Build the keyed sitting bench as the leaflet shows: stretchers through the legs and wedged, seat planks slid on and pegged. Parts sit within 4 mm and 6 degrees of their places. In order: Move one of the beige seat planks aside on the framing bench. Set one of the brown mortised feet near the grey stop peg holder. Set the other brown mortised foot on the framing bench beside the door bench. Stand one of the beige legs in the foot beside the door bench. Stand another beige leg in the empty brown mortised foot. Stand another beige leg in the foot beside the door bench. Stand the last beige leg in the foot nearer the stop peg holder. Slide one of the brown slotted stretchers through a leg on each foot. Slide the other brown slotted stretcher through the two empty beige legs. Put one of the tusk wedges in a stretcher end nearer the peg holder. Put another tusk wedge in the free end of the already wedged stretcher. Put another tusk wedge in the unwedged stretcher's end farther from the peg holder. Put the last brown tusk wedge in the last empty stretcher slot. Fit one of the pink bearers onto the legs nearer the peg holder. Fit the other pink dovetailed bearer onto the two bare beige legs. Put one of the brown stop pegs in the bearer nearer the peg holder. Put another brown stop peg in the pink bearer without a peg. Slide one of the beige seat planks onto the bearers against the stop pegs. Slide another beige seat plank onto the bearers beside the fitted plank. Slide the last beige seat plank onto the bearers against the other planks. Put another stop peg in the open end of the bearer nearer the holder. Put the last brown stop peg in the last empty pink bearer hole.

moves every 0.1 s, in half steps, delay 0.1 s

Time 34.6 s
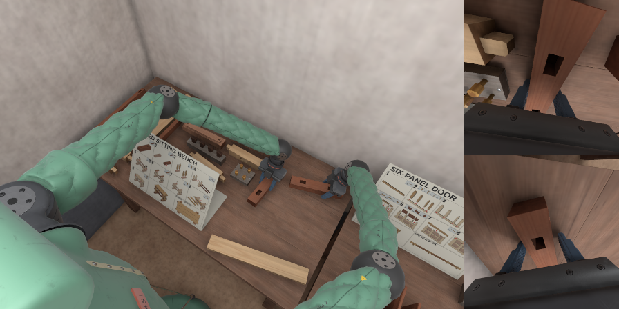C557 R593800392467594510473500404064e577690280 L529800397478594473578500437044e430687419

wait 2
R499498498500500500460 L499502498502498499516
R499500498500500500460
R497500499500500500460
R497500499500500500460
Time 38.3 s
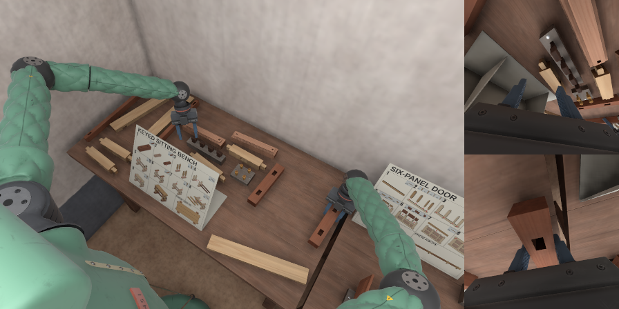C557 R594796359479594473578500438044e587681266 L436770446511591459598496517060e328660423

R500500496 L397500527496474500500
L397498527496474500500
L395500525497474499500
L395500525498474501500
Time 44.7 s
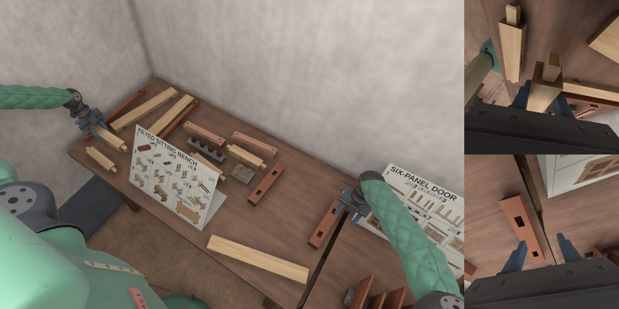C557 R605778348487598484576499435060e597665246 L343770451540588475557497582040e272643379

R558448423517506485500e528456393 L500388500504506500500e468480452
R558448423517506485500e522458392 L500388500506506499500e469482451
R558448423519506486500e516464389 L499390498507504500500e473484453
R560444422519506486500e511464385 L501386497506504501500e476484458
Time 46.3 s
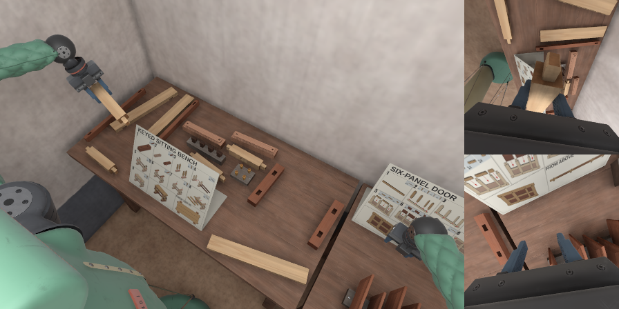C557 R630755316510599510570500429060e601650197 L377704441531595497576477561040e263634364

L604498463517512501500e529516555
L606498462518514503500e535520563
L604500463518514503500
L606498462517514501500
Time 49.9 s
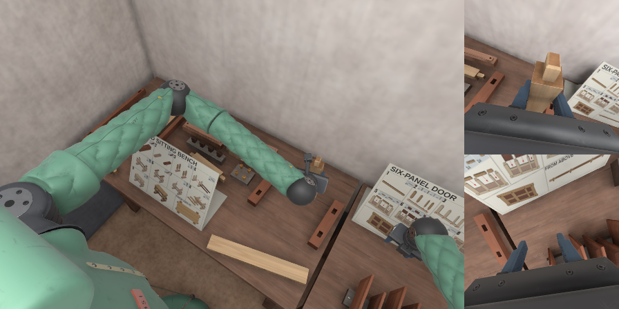C557 R630755315510599510570500429060e601649197 L572736375546561565586487451040e448679413

L584558471515512502500e577524445
L584558471515512502500e574524442
L576556474515512502500e567524441
L566550478513512501500e558524445
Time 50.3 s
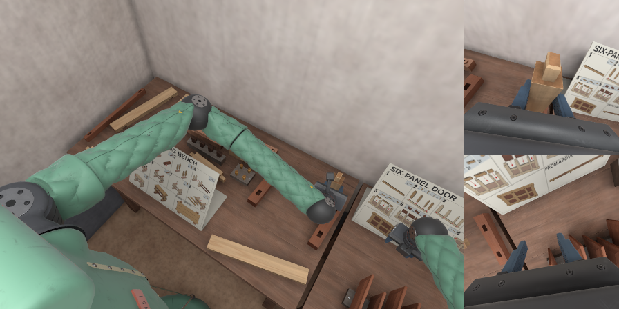C557 R630755315510599510570500429060e601649197 L590748369550553568582496443040e463684401

L550538483510510501500e543518456
L533526489506506501500e532514468
L517516494503504501500
L508510497
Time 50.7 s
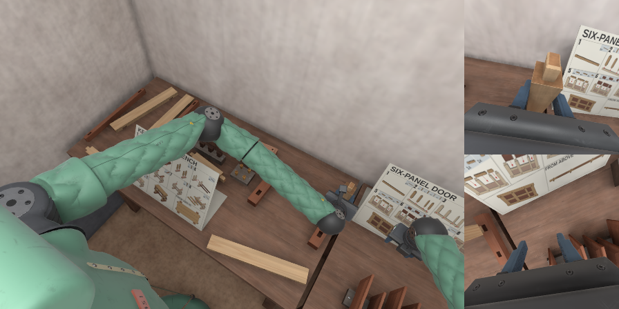C557 R630755315510599510570500429060e601649197 L599755366553550568579500438040e470686394

L502504499
L500502500
hold
L497500499502500499500
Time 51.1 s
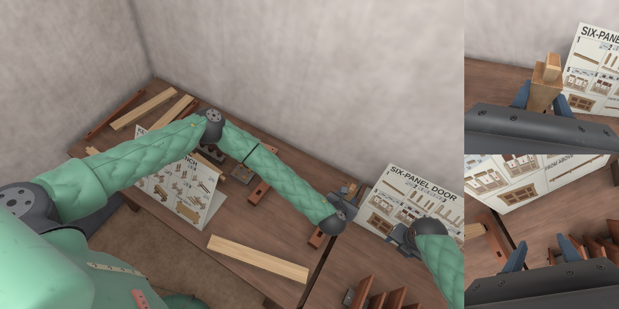C557 R630755315510599510570500429060e601649197 L600756366554550568579499438040e471687394

hold
hold
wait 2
R496500500 L496498500
R495500503 L495498503
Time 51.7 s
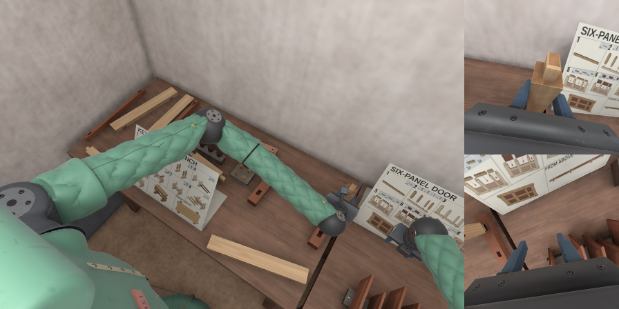C557 R630755315510599510570500429060e601649197 L600756366554550568579500438040e471687394

L495498503
hold
R497498499
hold
L496502500
L496508500
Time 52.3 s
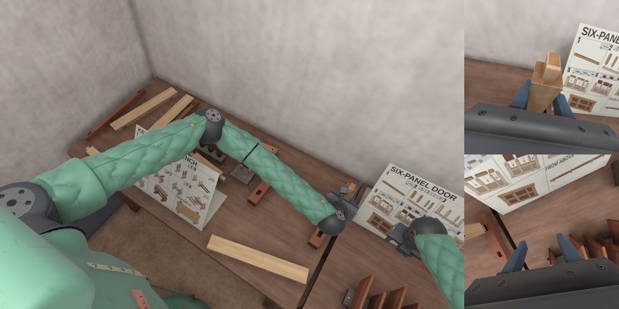C557 R630755316510599510570500429060e601650197 L600756366554550568579500438040e470687394

L497512502
L497512502
L497514499
L496516498e508506490
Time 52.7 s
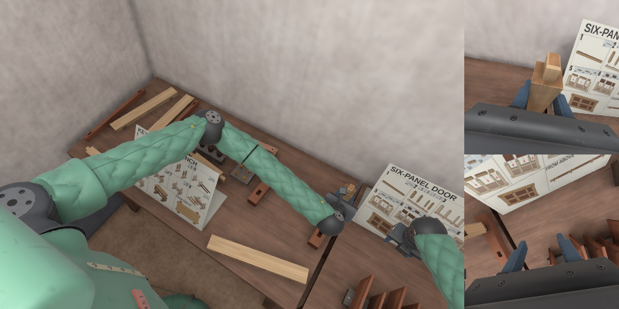C557 R630755316510599510570500429060e601649197 L600758366554549568579500438040e470688393

L497526499498500501500
L498534501
L497542502
L498542504
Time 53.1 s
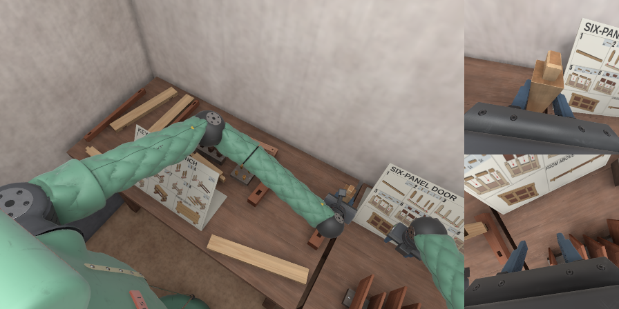C557 R630755316510599510570500429060e601650197 L599760366554548569579500438040e471689392

L498536504
L498530504
hold
hold
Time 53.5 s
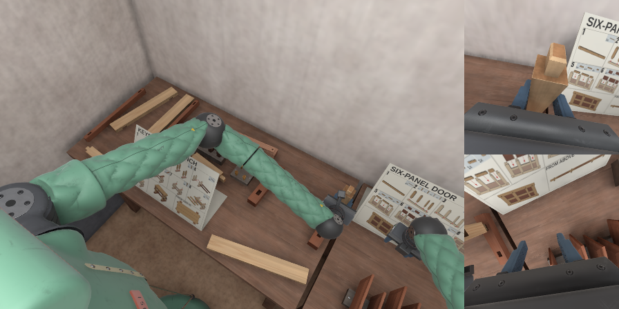C557 R630755316510599510570500429060e601650197 L599761366554549569579500438040e471690392

L499524506
hold
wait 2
L497512502498500501500
L497502502
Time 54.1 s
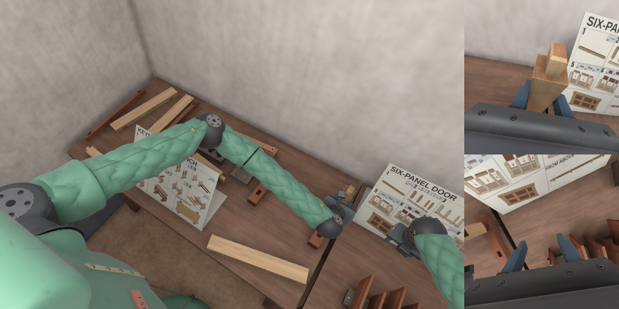C557 R630755316510599510570500429060e601650197 L599761366554549569579500438040e471690392

L497494502
L497488502496500500500e502488503
L497486499496500500500e503490501
L497490499497500502500e502494499
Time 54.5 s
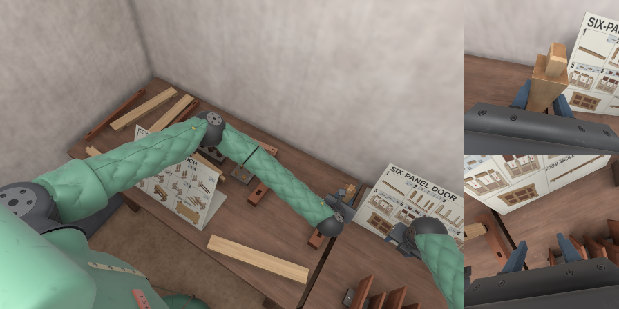C557 R630755316510599510570500429060e601650197 L600760366553551568579499438040e470689393

L497496499
hold
hold
hold
hold
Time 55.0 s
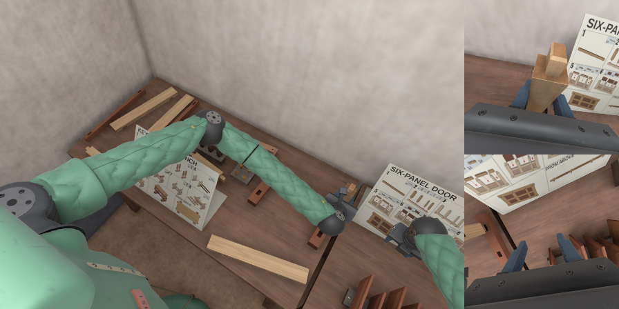C557 R630755316510599510570500429060e601649197 L600759366553552567579500438040e470688393

L496506500
L497514499
L497518499
L497518499
L497522499
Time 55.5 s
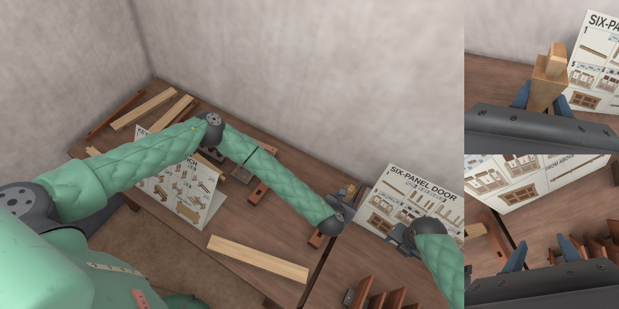C557 R630755316510599510570500429060e601649197 L600762366553552567579500438040e470691392

L497526499
L497522499e504510491
L496514500e506502494
L496506500e504502495
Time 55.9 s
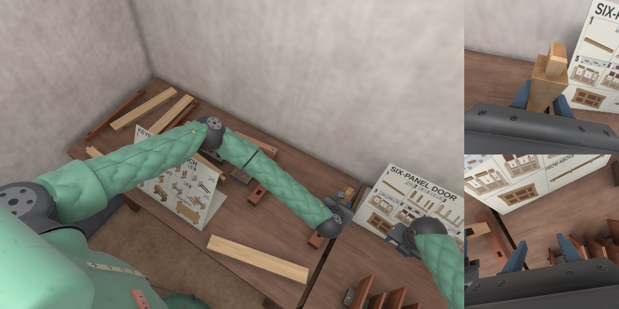C557 R630755316510599510570500429060e601649197 L600767366553552567579500438040e471692391

hold
hold
L498500501
hold
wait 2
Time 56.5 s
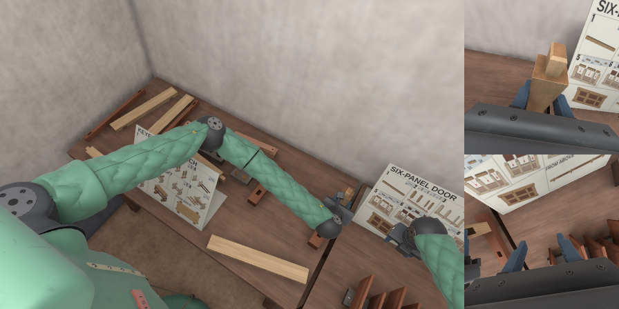C557 R630755316510599510570500429060e601649197 L600768366553552567579500438040e471693391

L497500499500500500516
hold
hold
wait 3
L486488490
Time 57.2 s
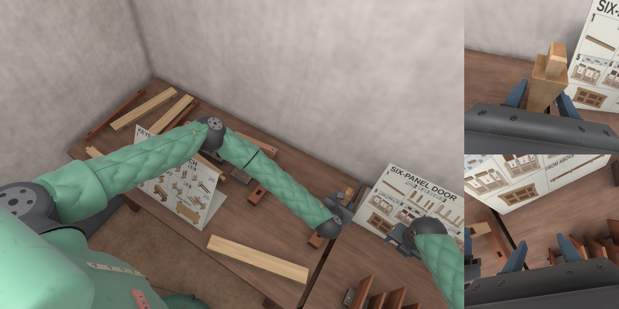C557 R630755316510599510570500429060e601649197 L600768366553552567579500438056e471693391

L474474474
L459456457498502501500e492484514
R494498501500502500493 L444444452e486476523
R478498509499506503500 L427444482493502504500e465472543
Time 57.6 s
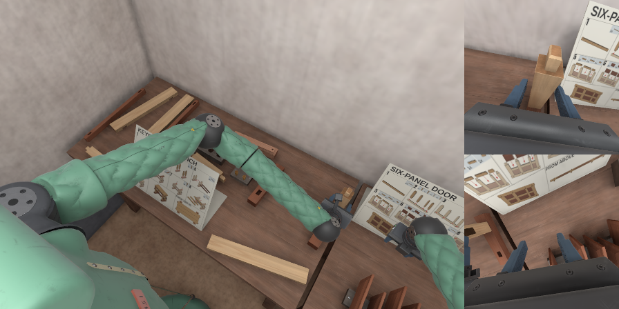C557 R630755316510599510570500429060e601649197 L594761360553553566578500438056e468689395

R457500522500510507500 L415456518487500510500e441472560
R430498539499516513500 L407460544485502514500e424466571
R410498552498522515500 L407464551483502515500e417466568
R398498556497524518500 L409466554483502515500e413468564
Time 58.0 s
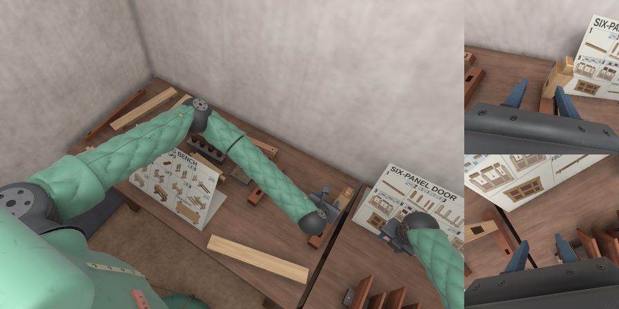C557 R620755322504600509563505423053e602650204 L576752364550562561577500436056e453682409

R396500556497526518500 L408466553483502515500e409464562
R397500555497526518500 L407468551485502514500e407468556
R395498559500526519500 L406464554485502514500e404464553
R396496560500524519500 L408466553483502515500e403460549
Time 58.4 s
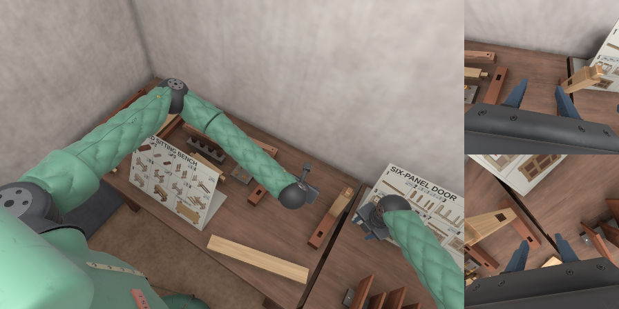C557 R598755334492599508546510412053e602652215 L557744375544573552576501435056e433674422

R395498559498524520500 L408466553483502515500e402462543
R398498559497524518500 L408464553482502513500e400462536
R398500559497526518500 L407464551482502513500
R400506563498526520500e490526570 L407464551483502515500
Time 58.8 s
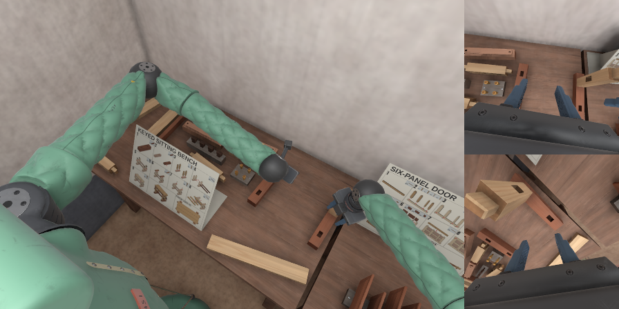C557 R577754347480598509528514405053e601655227 L538737386537583542575501433056e411666430

R404510569500526519500e487526574 L407466551483504515500
R411516577500526519500e484532576 L410464552483504515500
R415524579498526520500e479546577 L407464551483502515500
R426530582498526520500e475550577 L409464550485502514500
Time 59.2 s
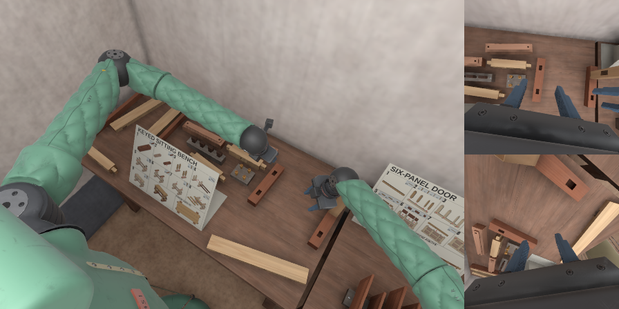C557 R557757363469594513506515401053e598661242 L519729397528591531573501431056e389659434

R433536585500526519500e472552579 L409464550485502514500
R437540589500526519500e467556580 L406464549483502515500
R442544588499526517500e462562578 L410464549483502515500
R444546592499526517500e457560579 L415464546485502514500
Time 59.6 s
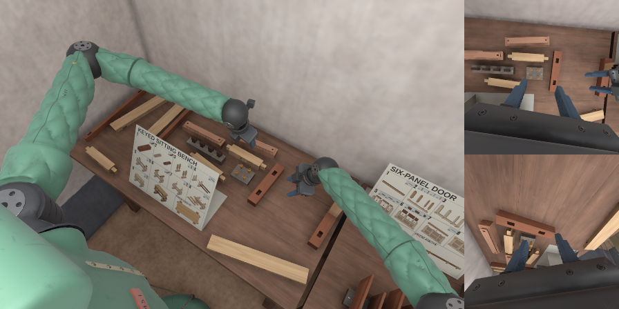C557 R544765382459589518486513402053e592672259 L500721408519596520572500430056e368652434

R446546591501524516500e453562576 L427472538487502513500
R447546589502524518500e450564571 L446480527492502510500
R447544589500526519500 L464484518494502506500
R449544588499526517500 L478490509496500505500
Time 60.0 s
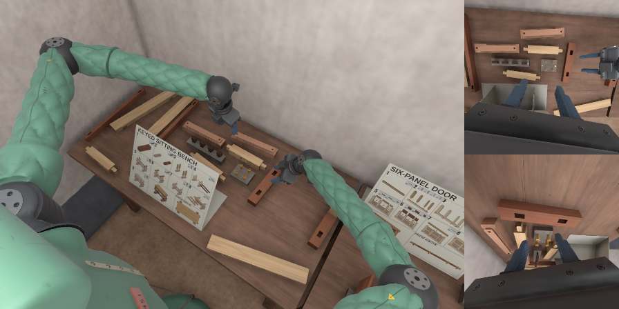C557 R532774401451583526467509406053e582684274 L486716416512599512570500429056e356650432

R446544588501524516500 L484494505498500504500
R450542583501522516500e434556565 L493496500
R457538574500522514500
R470526554501516509500
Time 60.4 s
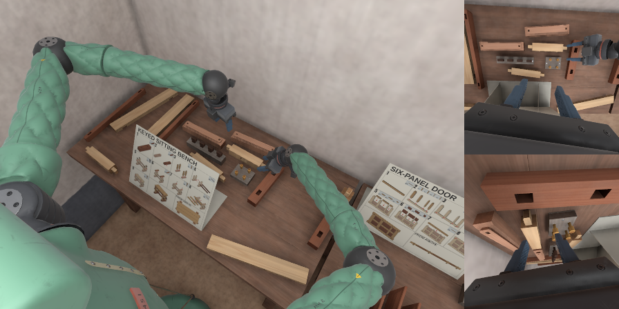C557 R521783420446577533450503413053e569696287 L483715418510599510570500429056e354649432

R478518537501512506500
R489510521500508504500
R492506510
R499502506
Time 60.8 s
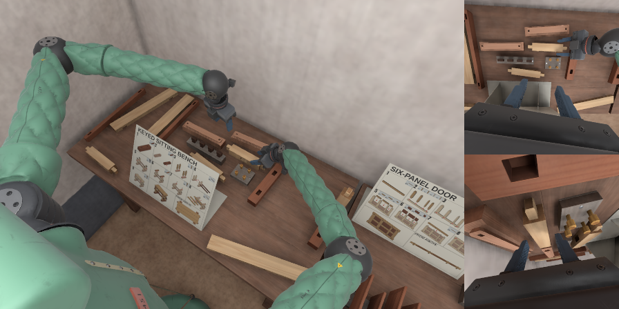C557 R517787428445575537444500417053e564700291 L484715418510599510570500429056e354649432

hold
hold
hold
hold
hold
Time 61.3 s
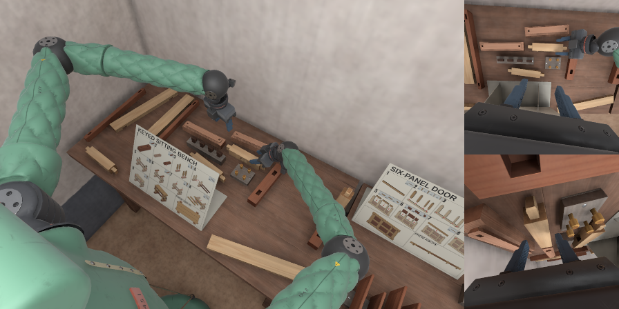C557 R517787429445575537444500417053e564700292 L483715418510599510570500429056e354649432

R503500493 L501500494
L503500493
hold
hold
hold
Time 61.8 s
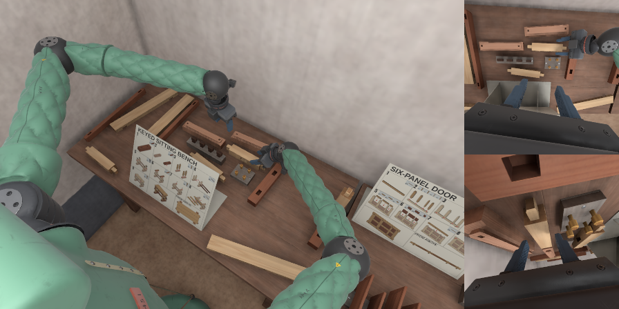C557 R517787428445575537444500417053e564700291 L484715418510599510570500429056e355649432

R496512500
R490526504
R487538506
R487540506
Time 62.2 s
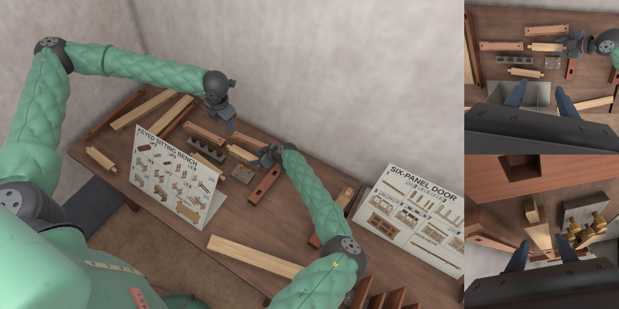C557 R516791429445575537444500417053e561703293 L484715418510599510570500429056e355649432

R489536505e470524516
R490526504e476516515
R494518501e480514513
R497512499501502502500e484512508
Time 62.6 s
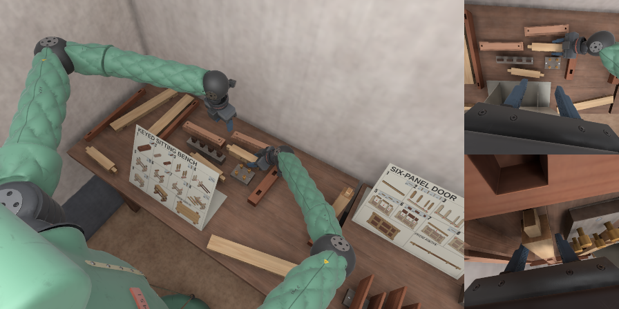C557 R514798431445575537444500417053e557707295 L484715418510599510570500429056e355649432

Re489508505
R499502498
hold
R499498498502500499460
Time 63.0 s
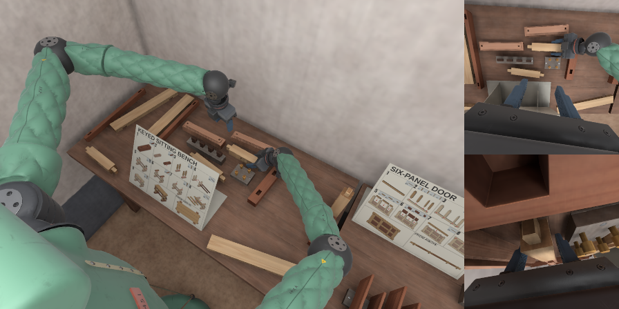C557 R514799431445574538443500418053e556708295 L484715417510599510570500429056e355649432

R501500497502500499460
R501500497500500500460
R501500497500500500460
R499498498500500500490
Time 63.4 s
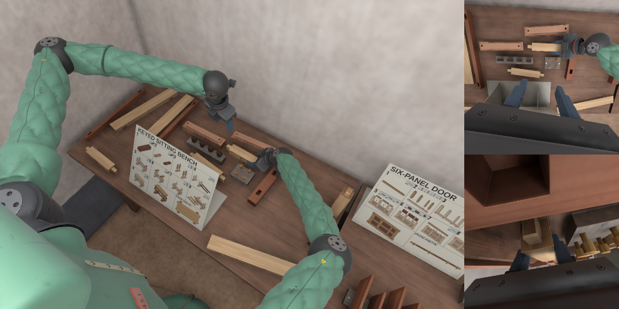C557 R513799431445574538443500418040e556708295 L484715418510599510570500429056e355649432

R501498497500500500490
R501498497500500500490
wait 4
R499480498 L480502498499494498504
R501458497501498497500 L454506503497488499500
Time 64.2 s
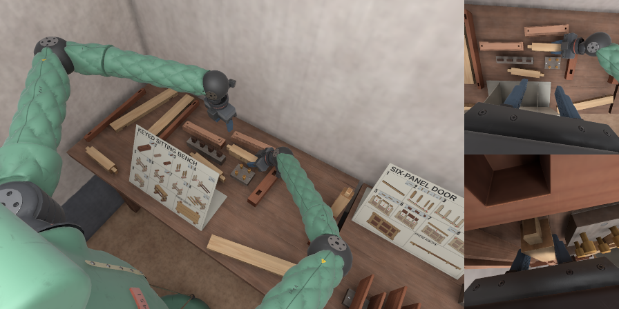C557 R513799431445574538443500418040e557707295 L484715418510599510570500429056e353649432

R503434493501496494500 L424510507496482500500
R505422490503492489500 L404512508493476500500
R511418488504486481500e533426508 L392514508493472500500
R514422484505480474500e530414514 L389514511493470500500
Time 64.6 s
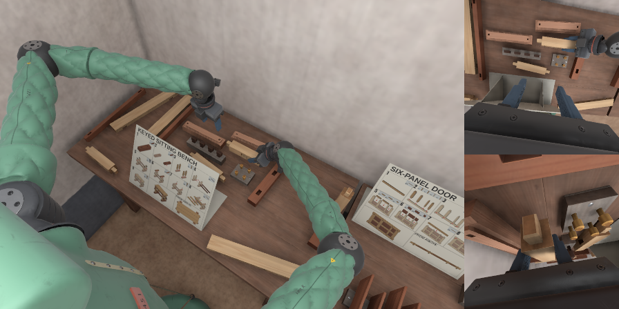C557 R514785430448577537447505415040e565694294 L467717420509599507580497440060e334651426

R515428483504478472500e525416513 L391514511493470500500
R517428482504478469500 L387514512491470501500
R518430484504480469500 L389512511491472501500
R518434484505478471500 L391512511493472500500
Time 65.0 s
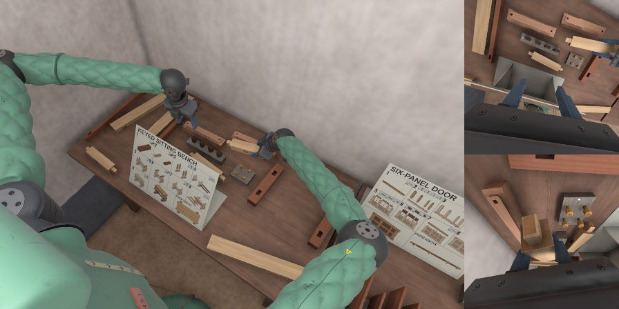C557 R518770427461586533463518409040e571675295 L443720423508600503591494459060e311651415

R518446484505478471500 L389514511493470500500
R520458483504478469500e504432510 L387516512493470500500
R517470482504478469500e499436513 L389514511493472500500
R518478484504480469500 L391512511493472500500
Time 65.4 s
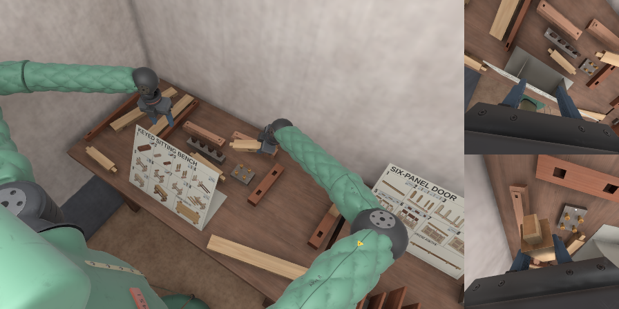C557 R522759424477592530483527405040e572660297 L420723426508600499598492480060e291649400

R521486485506480468500 L389514511491470501500
R522488482506478468500e497478507 L387514512491470501500e432496425
R520490483505478471500e493460511 L391514511493472500500e434500425
R520492483505478471500 L391514511493472500500
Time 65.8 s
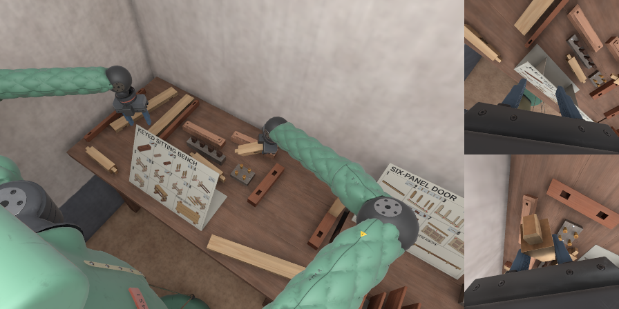C557 R526757421494595531505532405040e572651298 L396726430509599495600491502060e275648383

R518492484504478469500 L390520510493470500500
R520498483504480469500 L391528511493470500500
R520496483504480469500 L398538510491470501500e466492446
R521498485505478471500 L405548510491470501500e475498457
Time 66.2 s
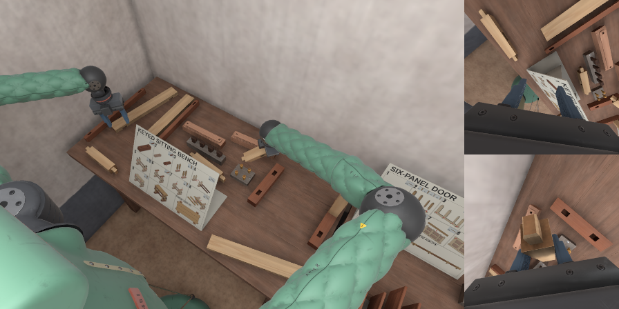C557 R530756418510593535526531409040e571641299 L373731433511599492597491524060e265645368

R521498485506478468500e489472512 L409564510493468500500e481498462
R520498483506478468500 L415574508493470500500e488500477
R517494485505478471500e502502499 L426580506493472500500
R518498484504480472500e509520492 L433586506493472500500
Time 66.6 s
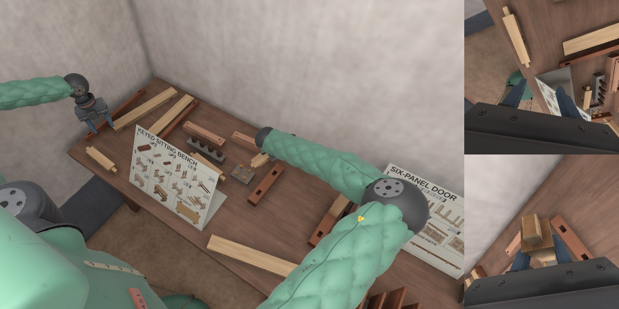C557 R534755415525588541548526416040e570637300 L355745435514598488589493545060e261645362

R521498485504480469500 L438588506493472500500
R518496487506480468500e506510494 L438590506493472500500
R514498489507478470500e509526492 L435592505496472500500
R511502488505480471500e507524493 L437588504496474500500
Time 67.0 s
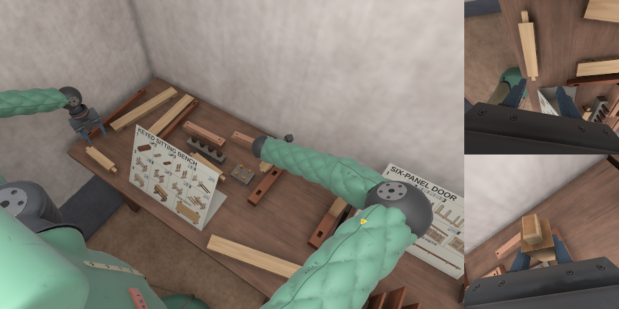C557 R538755413537580548564516425040e572640297 L341764437517597485578496563060e262645363

R509504492505480471500e503528498 L439582505494474501500
R505506497504484476500e507538493 L449570506496478500500
R503506498503488482500 L462554503497484499500
R502504496503490486500 L472538501497488499500
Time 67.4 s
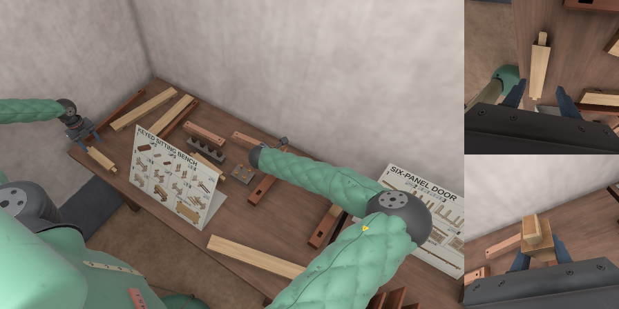C557 R540756412544570556576504435040e574646296 L329781439519597484566499576060e264647367

R501500497 L483522499
R501500497501498497500 L490514499500496500500
R501500497501498497500 L496506498
hold
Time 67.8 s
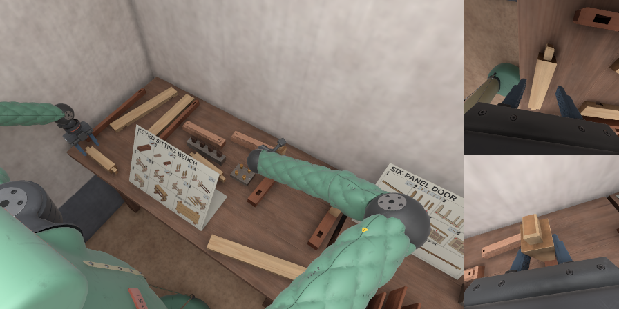C557 R540756412545568558578501438040e573646296 L326786439520597484562500578060e265647369

hold
hold
R502504496 L501512497
R505510497 L502528496e515514521
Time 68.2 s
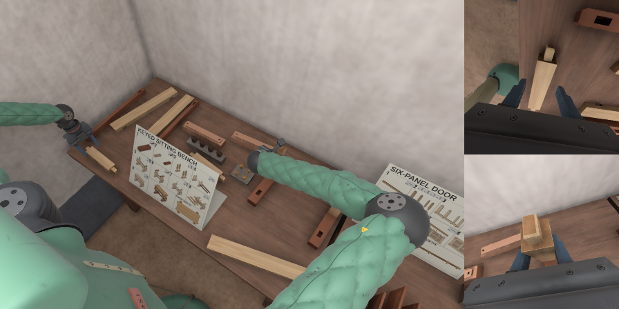C557 R540756412546567558579500438040e573646296 L326786439521597484562500579060e266648370

R505514497 L506540494e518514529
R501514497 L506542494e524506539
R498516497e498524501 L506538494e528500544
R500518496e502536496 L503528493e524494539
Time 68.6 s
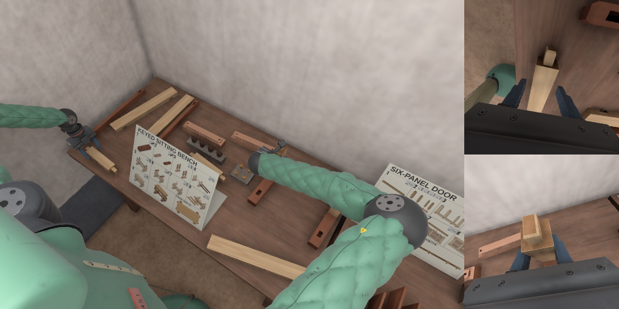C557 R541759412546567558579500438040e574649296 L327794439521597484562500579060e270649376

R500520496e505544492 L501520494e520498532
R501518497502500499500e503540493 L500512496e517498523
R498514497e497528502 L502506499e512498519
R499510498e494516506 Le510496515
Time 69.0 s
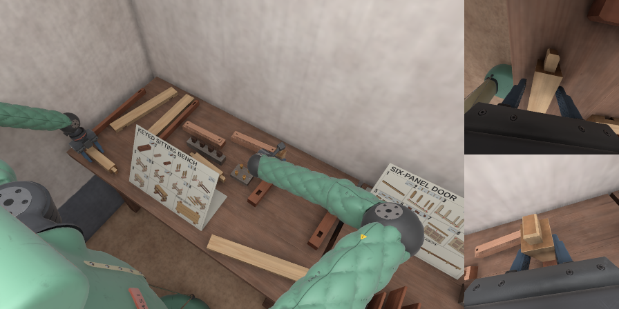C557 R541764412546567558579500438040e575656294 L327798438520597484562500579060e272648380

Re494512506
R501502497
hold
hold
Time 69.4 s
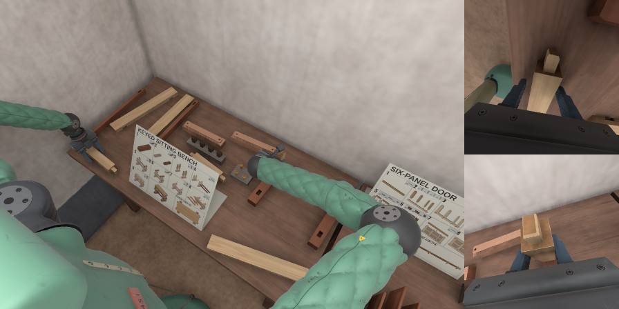C557 R541765412546567559579500438040e575657294 L327799438521597484562500579060e273647381

hold
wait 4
R501502497500500500516 L502498499500500500460
L501498497500500500460
L501498497500500500460
